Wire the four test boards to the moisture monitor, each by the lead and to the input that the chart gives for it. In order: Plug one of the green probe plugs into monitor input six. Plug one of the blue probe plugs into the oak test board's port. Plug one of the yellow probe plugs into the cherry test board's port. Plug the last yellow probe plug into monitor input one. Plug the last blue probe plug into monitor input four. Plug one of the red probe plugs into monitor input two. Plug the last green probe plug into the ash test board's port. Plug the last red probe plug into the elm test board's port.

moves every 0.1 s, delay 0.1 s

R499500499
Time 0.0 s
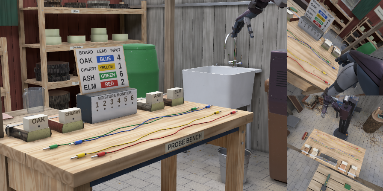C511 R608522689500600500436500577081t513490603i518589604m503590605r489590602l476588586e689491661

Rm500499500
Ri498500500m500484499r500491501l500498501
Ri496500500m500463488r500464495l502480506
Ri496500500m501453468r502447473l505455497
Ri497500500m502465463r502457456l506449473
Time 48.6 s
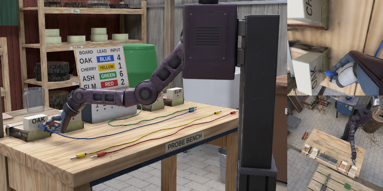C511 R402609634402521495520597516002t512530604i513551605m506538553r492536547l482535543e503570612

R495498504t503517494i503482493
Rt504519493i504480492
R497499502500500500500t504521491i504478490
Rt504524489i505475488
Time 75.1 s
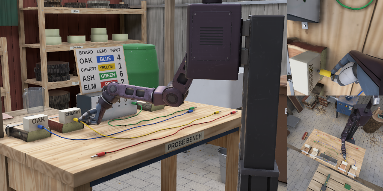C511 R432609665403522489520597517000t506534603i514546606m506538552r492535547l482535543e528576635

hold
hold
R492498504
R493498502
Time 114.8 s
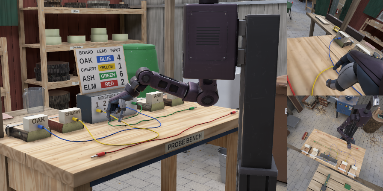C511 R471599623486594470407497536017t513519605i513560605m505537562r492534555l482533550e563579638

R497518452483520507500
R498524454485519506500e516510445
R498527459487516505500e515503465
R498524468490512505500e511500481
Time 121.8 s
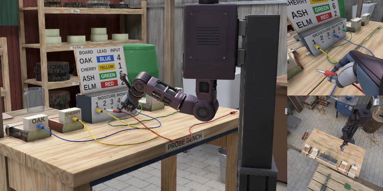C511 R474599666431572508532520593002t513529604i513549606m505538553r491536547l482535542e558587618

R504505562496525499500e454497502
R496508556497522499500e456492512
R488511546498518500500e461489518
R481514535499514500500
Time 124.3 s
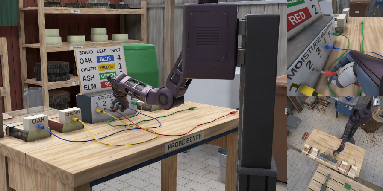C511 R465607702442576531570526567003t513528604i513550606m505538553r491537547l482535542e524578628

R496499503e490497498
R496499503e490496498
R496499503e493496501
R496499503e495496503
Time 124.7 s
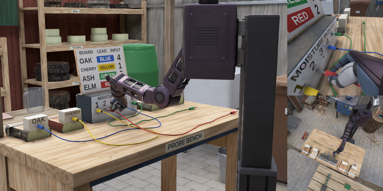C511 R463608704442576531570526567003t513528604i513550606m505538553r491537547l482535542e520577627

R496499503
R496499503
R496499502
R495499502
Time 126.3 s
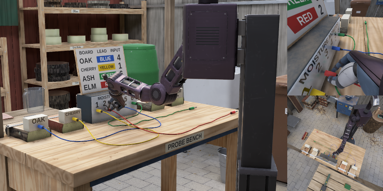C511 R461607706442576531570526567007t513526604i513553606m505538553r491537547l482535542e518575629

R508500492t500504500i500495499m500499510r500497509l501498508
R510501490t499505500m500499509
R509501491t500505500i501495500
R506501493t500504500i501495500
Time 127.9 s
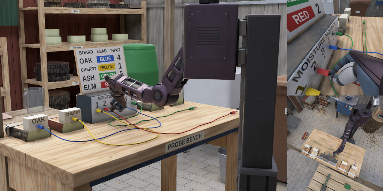C511 R462608705443576530570526567000t510533604i514545606m505537557r491534551l483533546e519576628

R491499506r500500498l500500498
R490499507
R490499508m500501498r500501498l500501498
R491498506501500501500
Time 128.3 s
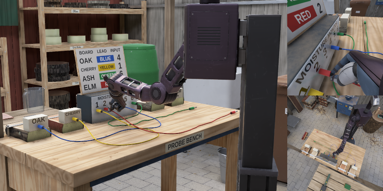C511 R461608706443577530570526566000t507533604i514544606m505537554r492534549l482533544e517574630

hold
R491498506
hold
Rr500501499l500501500
R493498505
R496498502
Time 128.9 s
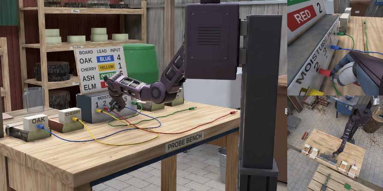C511 R461608706444577531571526566000t507533604i514544606m505538553r492535547l482535543e517574630

R498498499
R501497497
R502497496
hold
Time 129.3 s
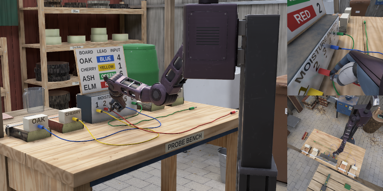C511 R461608706443576531570526566000t509534604i514544606m505538553r492535547l482535543e518575629

hold
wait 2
Rt506523489i505474486r500501500
R502496497t505515493i503483492m500500502r500500501l500500501
R503495497t504499499i501501498m500499506r500499505l501497503
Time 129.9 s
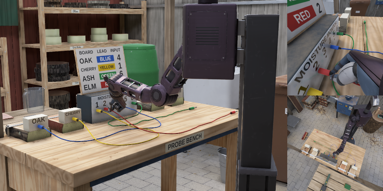C511 R461608705443576531570526566000t510534604i514544606m505538553r492536547l482535543e519576628

R503494497t503487501i499513500m500500507l501498506
R505492496t502485501i498514499m500500505r500499506l500499503
R507491494t501487501i498513500m500500504l500500502
R511487493t500494500i499505500l500500501
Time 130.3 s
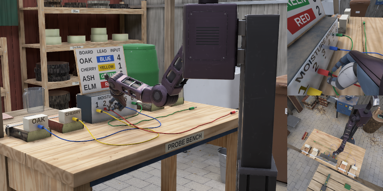C511 R462606704442576531570526567012t512522605i513557605m505537560r492534553l482533548e519576627

R515481490t500499500r500500501
R522478483r500500501l500500501e510511482
R528480476i500499500l500500502e502512465
R530487474e499510458
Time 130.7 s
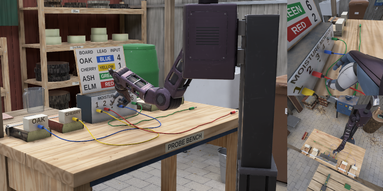C511 R469599700442576531570526567017t513519605i513560605m505537562r492534555l482533549e523579624

R526495476e500507463
R516499485e502504478
hold
R501500499
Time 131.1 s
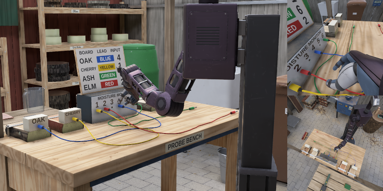C511 R477597692442576531570526567016t513519605i513559605m505537562r492534556l482533550e523582610

hold
hold
hold
hold
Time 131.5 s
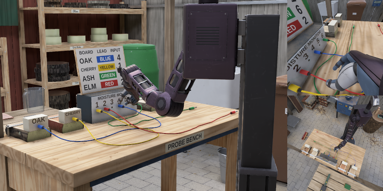C511 R477597692442576531570526567016t513519605i513559605m505537562r492534556l482533550e523582610

B492499503
B477496508
B461493514
B450490518
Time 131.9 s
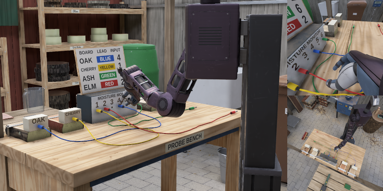C511 R479598691443576530569526568016t513519605i513559605m505537562r492534556l482533550e526582609

B445489519
B444489520
B450491518
B459493515
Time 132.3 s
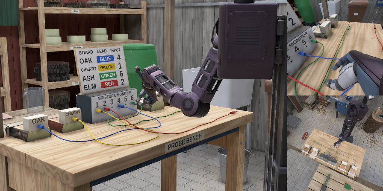C511 R498597686440576527565526571016t513519605i513559605m505537562r492534556l482533550e546582607

B474495509
B489497504
B494493505
B489483511
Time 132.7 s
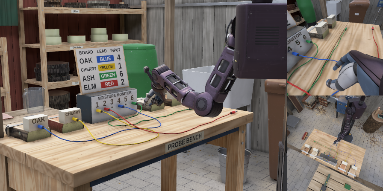C511 R504597684439575525563526573016t513519605i513559605m505537562r492534556l482533550e557582606

B480470518
B472459524
B467452528
B464449530
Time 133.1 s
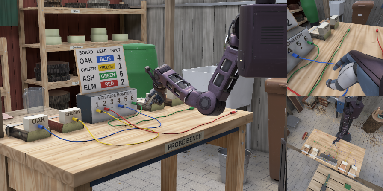C511 R507597690438576522559526576016t513519605i513559605m505537562r492534556l482533550e563582614

B465449530
B467453528
B472459525
B479469519
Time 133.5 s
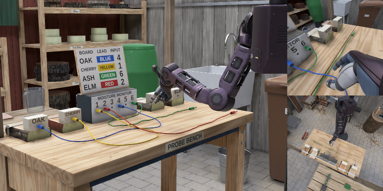C511 R513597702437576516552526581016t513519605i513559605m505537562r492534556l482533550e575582630

B487480512
hold
B499499501
hold
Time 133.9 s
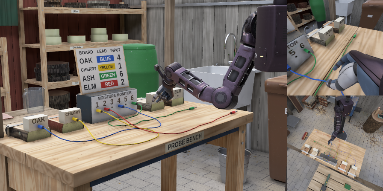C511 R515597705436576515550526583016t513519605i513559605m505537562r492534556l482533550e580582637

B499499501
B498497502
B497495502
B496495502
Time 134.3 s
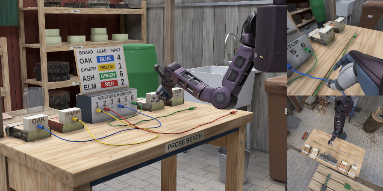C511 R514597705436576514550526583016t513519605i513559605m505537562r492534556l482533550e580582638

B496495503
B496495504
B496494504
B495493504
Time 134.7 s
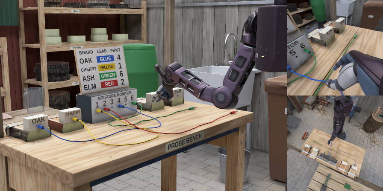C511 R515597706436576514549526583016t513519605i513559605m505537562r492534556l482533550e581582639

B495492504
B494492505
B494492505
B494492505
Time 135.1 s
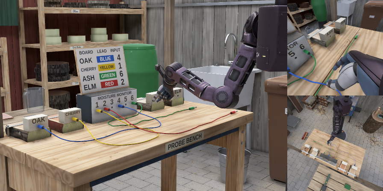C511 R515597708436576513548526584016t513519605i513559605m505537562r492534556l482533550e582582642

B494491505
B493491505
B493491506
B494491506
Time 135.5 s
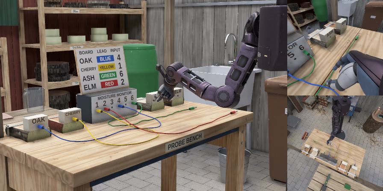C511 R516597710436576512547526585016t513519605i513559605m505537562r492534556l482533550e584582645

B494491506
B494491505
B493491505
B494491505
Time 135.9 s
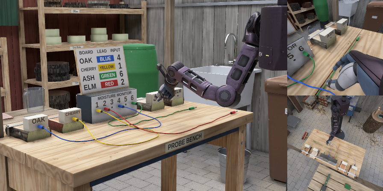C511 R517597712436576511545526585016t513519605i513559605m505537562r492534556l482533550e586582648

B494492505
B494492505
B494493505
B495493504
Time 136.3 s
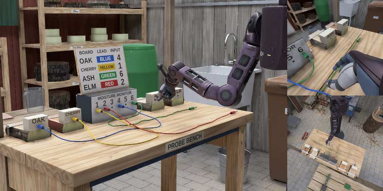C511 R518597714435576510544526586016t513519605i513559605m505537562r492534556l482533550e588582652

B496494504
B496494503
B496494503
B496495503
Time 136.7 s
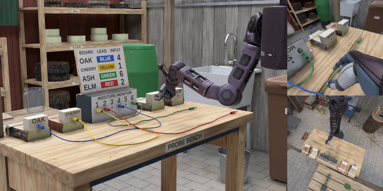C511 R518597715435576509543526587016t513519605i513559605m505537562r492534556l482533550e589582653

B497496503
B498496502
hold
B499498501
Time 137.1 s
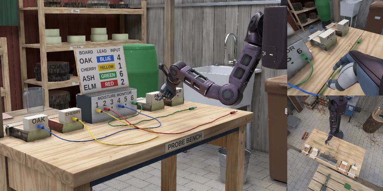C511 R519597716435576509542526587016t513519605i513559605m505537562r492534556l482533550e590582655

hold
hold
hold
hold
hold
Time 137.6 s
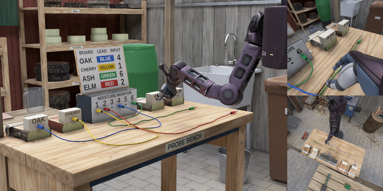C511 R519597716435576509542526587016t513519605i513559605m505537562r492534556l482533550e590582655

hold
hold
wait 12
R503500505502496495500e497499500
R507500511504491489500e493497499
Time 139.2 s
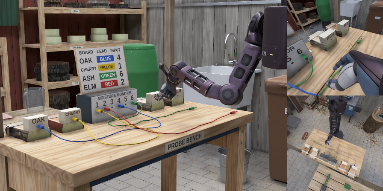C511 R519597716435576509542526587016t513519605i513559605m505537562r492534556l482533550e590582655

R512499517506486483500e490495500
R515499521507483479500e488494502
R516499523508482477500e489494505
R516499523508481477500e491495509
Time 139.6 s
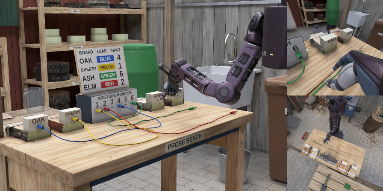C511 R525597723453588504529511595016t513519605i513559605m505537562r492534556l482533550e587581655

R516499523508481477500e494497512
R516500523508481477500e497498514
R516500523508481476500e499499516
R516500522508481476500e500499514
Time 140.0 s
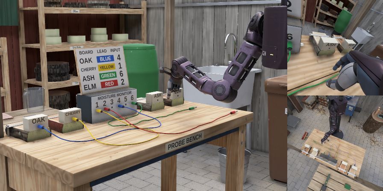C511 R532597732481598505505496600016t513519605i513559605m505537562r492534556l482533550e584580660

R516500522508481476500e499499511
R516500521508481477500e498499507
R517501522508481477500e499499505
R517503522508480477500e505501509
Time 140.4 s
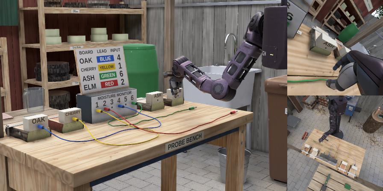C511 R540597741509599514477488597016t513519605i513559605m505537562r492534556l482533550e584579664

R518505523508480477500
R520507524508481477500
R523512527508481477500
R524517530508482478500
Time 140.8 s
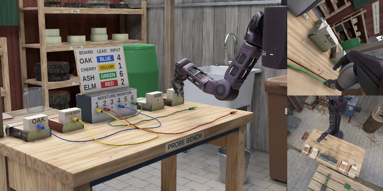C511 R550599752536588531447491584016t513519605i513559605m505537562r492534556l482533550e591581672

R525524530507484481500
R524528529505488486500
R521527523504491490500
R515520517503494493500
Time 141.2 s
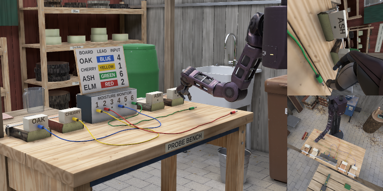C511 R558607762546577544433498574016t513519605i513559605m505537562r492534556l482533550e600583679

R508511509
R502504503
hold
hold
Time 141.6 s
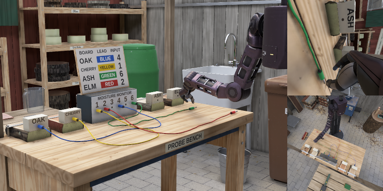C511 R562611766548574547430500571016t513519605i513559605m505537562r492534556l482533550e604583682

hold
hold
R498500499
hold
R498500499
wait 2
R501506501
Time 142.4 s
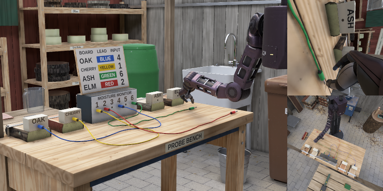C511 R561611766548574547430500571016t513519605i513559605m505537562r492534556l482533550e604583682

R502512504
R504517505
R504518505
R503516504
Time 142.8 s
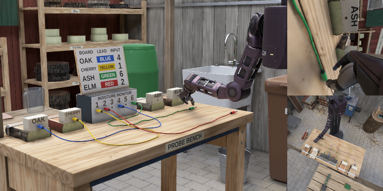C511 R562615767548574547430500571016t513519605i513559605m505537562r492534556l482533550e604583682

R501513502
R499509500
R499506499
R499503499500500499500
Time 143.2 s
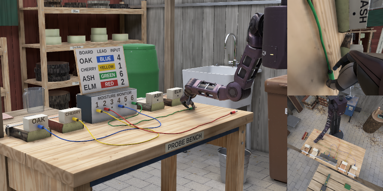C511 R563620768548574547430500571016t513519605i513559605m505537562r492534556l482533550e604582683

hold
hold
Rt500505500i500495500
hold
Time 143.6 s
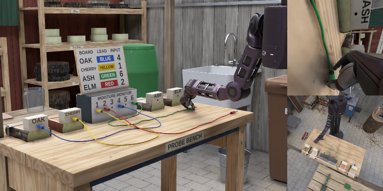C511 R563621768548574547430500571016t512519605i513559605m505537562r492534556l482533550e604582683

Rt500505500i500494500
Rt501505500i501494500
Rt501505500i501493500
Rt500505500i501493500
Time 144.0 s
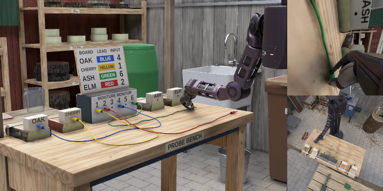C511 R563621768548574547430500571007t512526605i512555606m505537562r492534556l482533550e604582683

Rt500505500i501492500
Rt500501500i501493499
Rt501509497i502488496m500500499r500500499l501500499
Rt502517493i503481491m500500497r500500497l501500498
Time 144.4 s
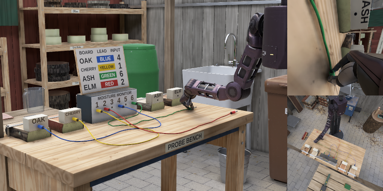C511 R563621768548574547430500571004t512528605i513551607m505537562r492534556l482533550e604582683

Rt503524490i505476489
Rt503523490i505477489m500500497l501500498
Rm500500497r500500498l501500498
Rr500500498
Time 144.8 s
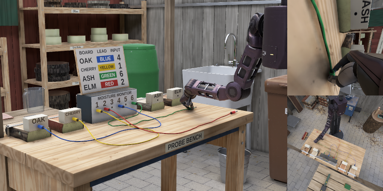C511 R563621768548574547430500571002t513529604i513550606m505537559r492534553l483533548e604582683

Ri505476489m500500497r500500498l500500498
hold
Rm500500498r500500498l500500498
Rm500500498r500500498
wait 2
Rm500501498r500501499l500501499
R499497499
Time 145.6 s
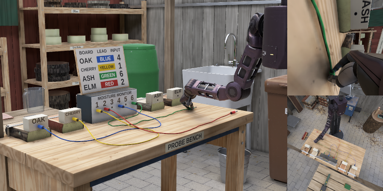C511 R563621768548574547430500571002t513529604i513550606m506538554r492534549l482533544e604582683

R499491499500499500500
R496482496500494499500t502519492i504480491r499501499l500501499
R494476491500487498500t501512496i502486495
R490477486500479496500t501510497i502488496
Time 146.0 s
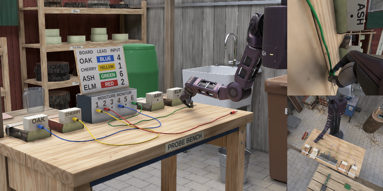C511 R562615767545574550425501566003t513529604i513550606m506538552r492535548l482535543e607583683

R489482484500474495500t501512496i502487496r500501499
R487486484500471494500t502515495i503485495
R487488484500470495500t502517494i503483493
R487489483500470495500t502519493i503481492
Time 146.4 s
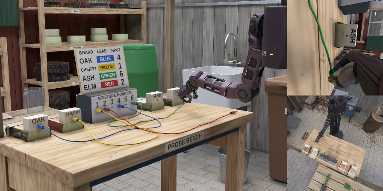C511 R558610762532571562408507540003t513529604i514550606m506538552r492536547l482535543e615583685

R487490482500470495500t503521492i504479491
R486491482500471495500t503523490i503477489
R486493483500471495500i503477489
R486494483500471495500
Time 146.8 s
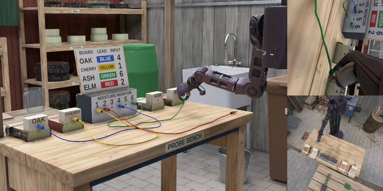C511 R552606756511570571401513502002t513529604i513549606m506538552r492536547l482535543e626580693

R486495483499470494500
R485497483499470494500
R483499485499470495500
R480502489500471495500e497473531
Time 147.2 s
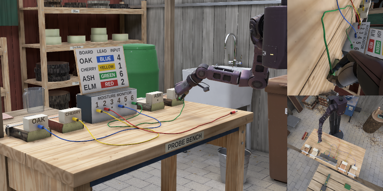C511 R546605750488570570409521464002t513529604i514549606m506538552r492536547l482535543e633571704

R477505495500472495500e487472530
R474509506500477496500e476475526
R474511515499484497500e470480520
R478510518500490499500
